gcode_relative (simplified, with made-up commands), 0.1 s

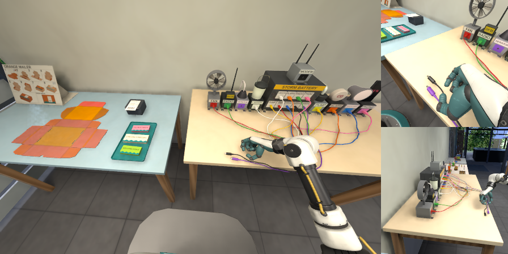R 429 -228 47, -18 44 -88, 92 38 0, 8, tips 18 31 107, 18 64 108, 6 43 74, -10 41 66, -22 39 60. Base. Camera 93 2 583, 67 6 -74, 8 -100 -1

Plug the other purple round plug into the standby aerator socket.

G91 G1 X-1.2 Y-0.3 Z-0.5 A0.1 B0.0 C-3.5 S7.9
